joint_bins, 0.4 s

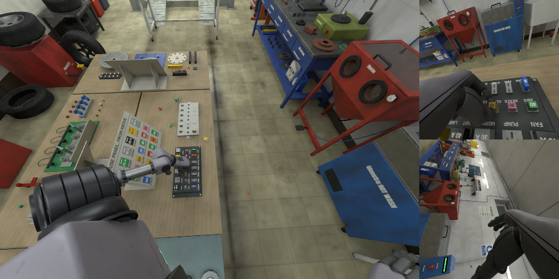R joints -11 51 135 154 46 -163, 509 -375 1269, 72 -62 -30, 67 53 52, 96, tips 15 -12 123, 26 105 124, 5 106 125, -16 106 122, -40 102 103. L joints -37 32 111 48 -43 -7, 239 335 900, -18 -25 -95, -97 23 12, 0, tips 13 -37 123, 21 -55 125, 5 -45 63, -12 -43 56, -28 -40 51. Torso joints 668. Base. Camera 202 51 1763, 31 38 -87, 78 -63 0

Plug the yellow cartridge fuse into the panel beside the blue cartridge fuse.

128 128 128 128 128 128 255 128 128 128 128 128 128 128 128 128 128 128 128 128 128 128 128 126 127 128 128 126 0 130 128 127 128 128 128 128 128 128 128 128 128 128 128 128 128 128 128 128
